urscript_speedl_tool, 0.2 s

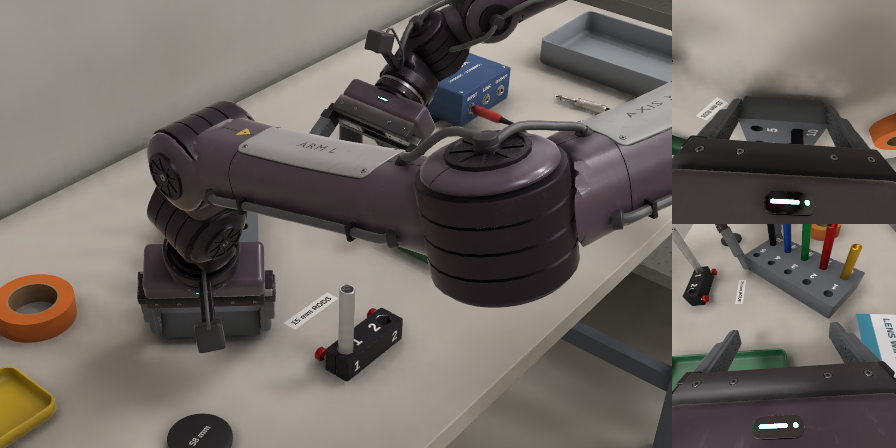R 14 672 1061, -55 53 -64, -76 0 65, 110. L -117 705 847, -3 91 42, -100 0 -7, 100. Camera 728, 1 57 82, 100 -2 0

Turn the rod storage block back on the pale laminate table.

speedl(in_tool([0.000, 0.000, 0.000, 0.00, 0.00, 0.00]), a=5) # right
rq_move(0) # right
speedl(in_tool([0.003, -0.029, 0.018, -0.19, -0.07, -0.42]), a=5) # left
rq_move(47) # left
